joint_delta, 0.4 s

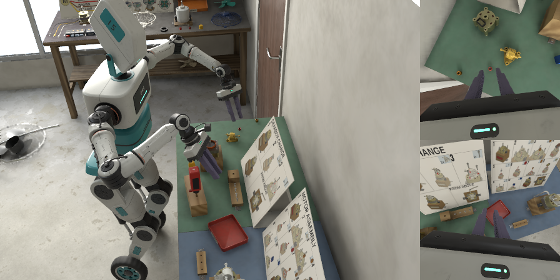R joints 91 64 -74 116 -110 89 58, 526 -314 278, 51 -8 -85, -16 -99 0, 20. L joints 73 71 -90 96 -86 51 -24, 513 340 67, 31 -31 -90, -71 -70 0, 36. Torso joints 347. Base. Camera 777 -1526 1456, -17 76 -63, 98 18 -4

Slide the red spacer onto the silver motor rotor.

R499500500501499499501500 L494457461463493455505500 T501 B500500500
